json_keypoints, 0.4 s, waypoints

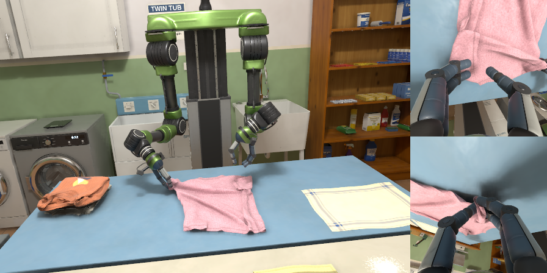R 414 -229 896, 5 44 -90, -86 -43 -26, 0, tips 0 -6 146, 12 5 147, -12 6 148. L 415 77 969, 7 -27 -96, 5 -96 27, 26, tips 0 22 146, 12 -21 147, -12 -21 147. Base. Camera 1541 -138 1458, -95 6 -31, 8 99 -6
{"right": {"points": [407.9, -282.6, 1003.7, 422.4, -225.1, 898.9, 405.1, -233.7, 893.7], "thumb": [0.0, -6.0, 146.1], "index": [11.5, 4.6, 147.0], "middle": [-11.5, 6.1, 147.7]}, "left": {"points": [407.2, 109.0, 1084.6, 416.6, 54.5, 975.7, 414.2, 98.7, 963.1], "thumb": [0.0, 21.9, 145.6], "index": [11.5, -21.3, 146.8], "middle": [-11.5, -21.2, 146.6]}, "base": [0.0, 0.0, 0.000]}

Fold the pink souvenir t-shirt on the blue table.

{"right": {"points": [408.6, -282.9, 1001.4, 422.9, -230.4, 894.0, 406.0, -239.8, 889.0], "thumb": [0.0, 22.9, 127.8], "index": [11.5, -18.4, 134.6], "middle": [-11.5, -18.8, 134.1]}, "left": {"points": [409.8, 107.3, 1072.5, 424.0, 72.6, 956.1, 420.2, 118.6, 951.2], "thumb": [0.0, 22.3, 145.5], "index": [11.5, -21.7, 146.9], "middle": [-11.5, -21.9, 146.7]}, "base": [-0.1, 0.0, 0.000]}
